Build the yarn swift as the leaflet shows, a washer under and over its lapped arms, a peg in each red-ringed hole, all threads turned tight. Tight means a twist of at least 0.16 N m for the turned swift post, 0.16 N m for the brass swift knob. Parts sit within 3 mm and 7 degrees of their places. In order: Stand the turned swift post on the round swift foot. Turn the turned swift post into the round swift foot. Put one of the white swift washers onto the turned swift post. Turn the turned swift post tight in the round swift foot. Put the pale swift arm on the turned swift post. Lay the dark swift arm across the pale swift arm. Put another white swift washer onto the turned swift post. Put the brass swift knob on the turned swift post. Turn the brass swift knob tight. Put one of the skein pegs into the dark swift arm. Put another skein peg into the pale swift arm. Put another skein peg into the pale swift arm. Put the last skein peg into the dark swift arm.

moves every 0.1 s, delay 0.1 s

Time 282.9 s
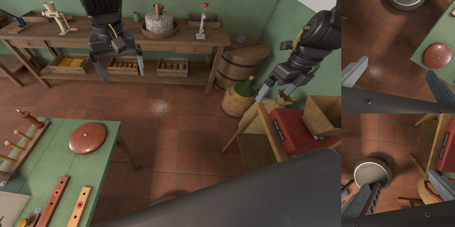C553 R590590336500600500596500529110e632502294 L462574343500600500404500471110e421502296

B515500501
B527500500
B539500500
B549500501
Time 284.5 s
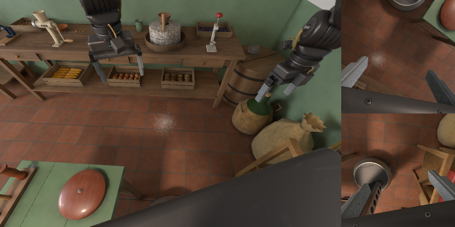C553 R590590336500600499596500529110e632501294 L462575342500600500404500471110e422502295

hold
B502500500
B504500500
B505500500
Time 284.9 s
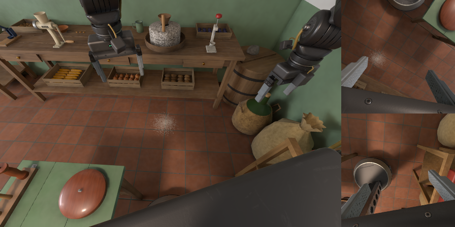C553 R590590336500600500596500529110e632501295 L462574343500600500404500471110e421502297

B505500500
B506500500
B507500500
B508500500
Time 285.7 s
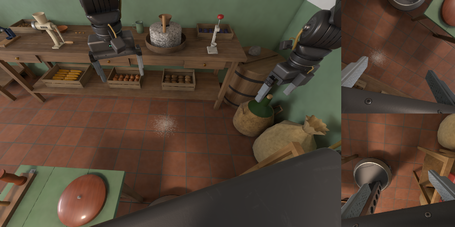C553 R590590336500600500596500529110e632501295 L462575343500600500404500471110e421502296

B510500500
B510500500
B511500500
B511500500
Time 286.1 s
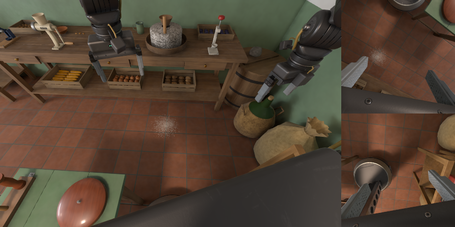C553 R590590336500600500596500529110e632501295 L462574343500600500404500471110e421502297

B511500500
B511500500
B510500500
B510500500
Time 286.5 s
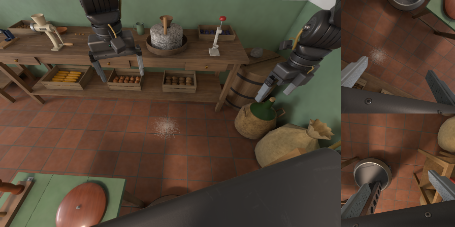C553 R590590336500600500596500529110e632501295 L462574343500600500404500471110e421502297

B510500500
B510500500
B509500500
B509500500
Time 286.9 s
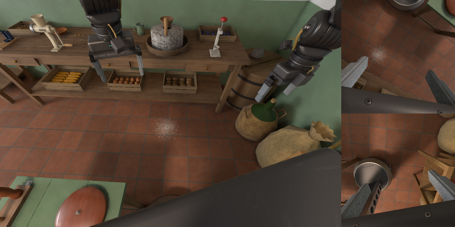C553 R590590336500600500596500529110e632501295 L462574343500600500404500471110e421502297

B508500500
B507500500
B506500500
B506500500
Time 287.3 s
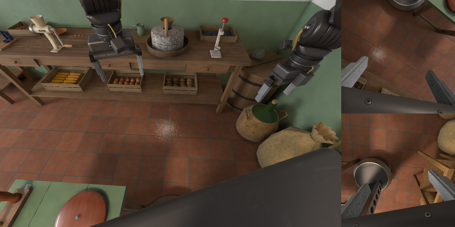C553 R590590336500600500596500529110e632501295 L462574343500600500404500471110e421502296

B505500500
B504500500
B504500500
hold
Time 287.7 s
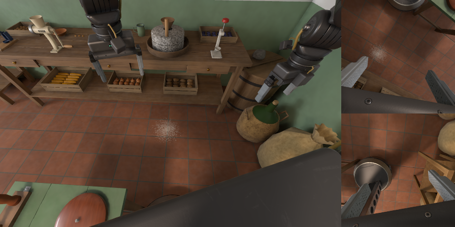C553 R590590336500600500596500529110e632501295 L462574343500600500404500471110e421502296

B501500500
hold
hold
hold
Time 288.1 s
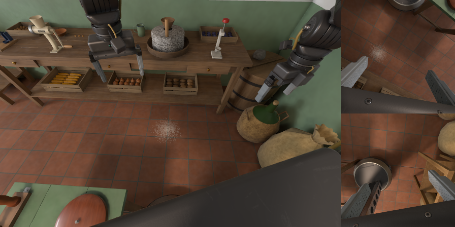C553 R590590336500600500596500529110e632501295 L462574343500600500404500471110e421502296

hold
hold
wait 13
B500500504
B500500512
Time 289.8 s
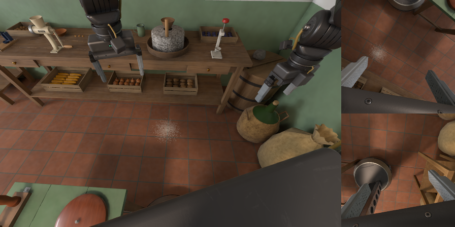C553 R590590336500600500596500529110e632501295 L462574343500600500404500471110e421502296

B500500522
L498500500 B500500531
R497499501 B500500539
B500500547
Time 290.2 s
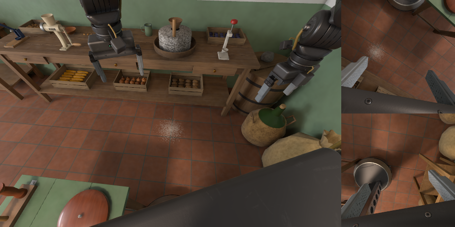C553 R590590336500600500596500529110e630501297 L461574343500600500404500471110e420502295

L498500499 B500500553
B500500559
B500500566
B500500570
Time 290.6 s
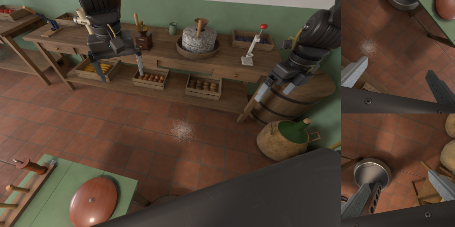C553 R590590336500600500596500529110e630501298 L461574343500600500404500471110e419502294

R498500500 B500500574
B500500578
B500500579
L499500499 B500500581
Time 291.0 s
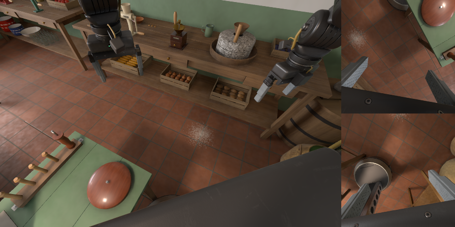C553 R590590336500600500596500529110e629501299 L461574342500600500404500471110e418502293

B500500581
B500500581
B500500580
B500500577
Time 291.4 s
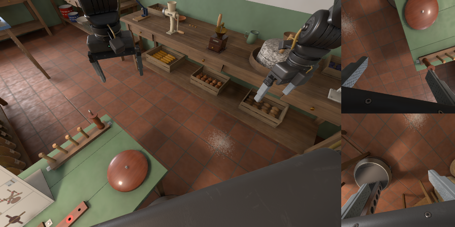C553 R590590336500600500596500529110e629501299 L461575342500600500404500471110e418502294

B500500573
B500500569
B500500563
B500500556
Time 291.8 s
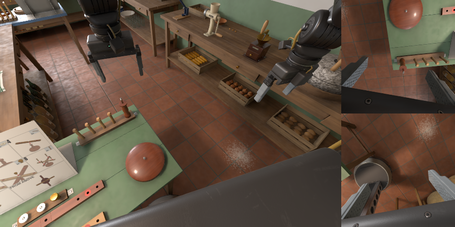C553 R590590336500600500596500529110e630501298 L461575342500600500404500471110e419502294

R501500499 L501499500 B500500550
B500500543
B500500535
R501500499 B500500526
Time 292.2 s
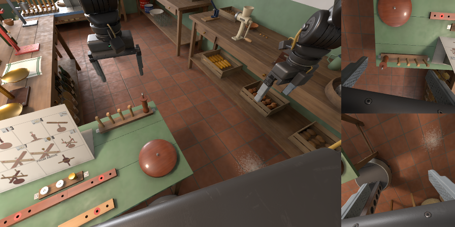C553 R590590336500600500596500529110e631501296 L461574343500600500404500471110e420502295

L501500500 B500500518
R502500499 L502500500 B500500509
hold
hold
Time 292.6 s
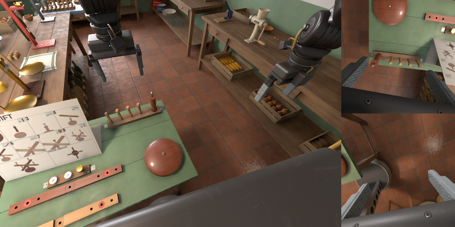C553 R590590336500600500596500529110e632501295 L462575343500600500404500471110e422502296

hold
hold
R499499500
hold
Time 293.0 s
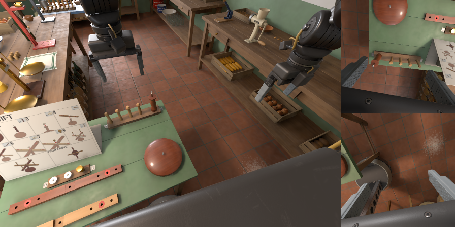C553 R590590336500600500596500529110e632501295 L462574343500600500404500471110e421502296

hold
L498502498500503500495
L488511492500515500500e485494493
L476522484500530500489e472490487
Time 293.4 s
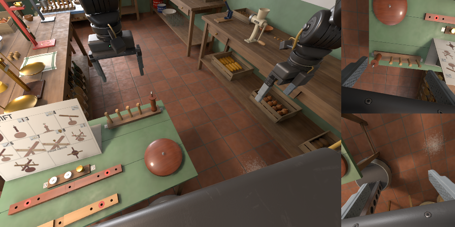C553 R590590336500600500596500529110e632501295 L461575342500600500403500474105e419502295

L465532475500544500500e460494485
L459538471500551499494e454504486
L457540470500554499500e454510487
L458540470499555500493e457512487
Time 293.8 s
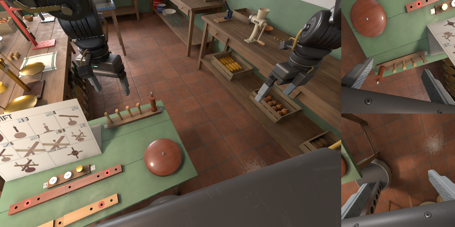C553 R590590336500600500596500529110e632501295 L447588333500600500406500535092e402502290

L459540470500555500500e460514487
L459541471500555500493e462516486
L458541470500555500500e463518486
L457541470500556500493
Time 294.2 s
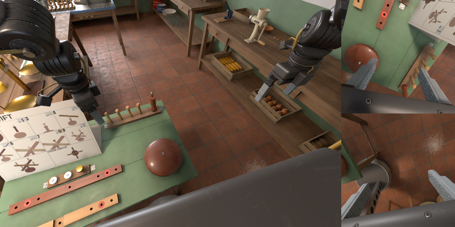C553 R590590336500600500596500529110e632501295 L430605321500600500458500591078e386508284

L457541470500555500500e459530483
L458542470500555500493e458539481
L458542471500555501500e456545477
L458541471500555501494e459547473
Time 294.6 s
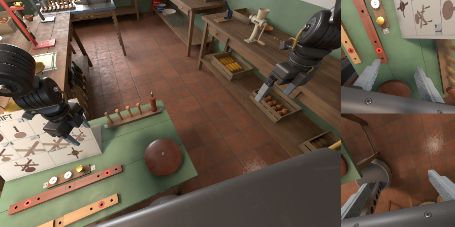C553 R590590336500600500596500529110e632501295 L414622308501600500533500594064e369523276

L458542470500556500500e461548467
L459542470500556500493e463544462
L459543471501555500500e468544459
L460543472501552500497e474539459
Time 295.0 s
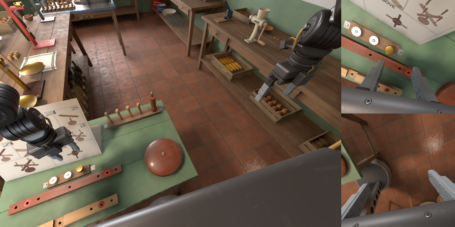C553 R590590336500600500596500529110e632501295 L397640296500600500590500544051e354542261

L467539476500544500500e482531467
L475531482500534501500e489519477
L487517491501519501500
L495506497
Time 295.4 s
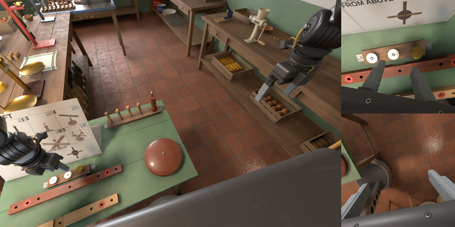C553 R590589336500600500596500529110e632501295 L385653288500600499599500490048e350550251

L500500500500501500500
hold
hold
hold
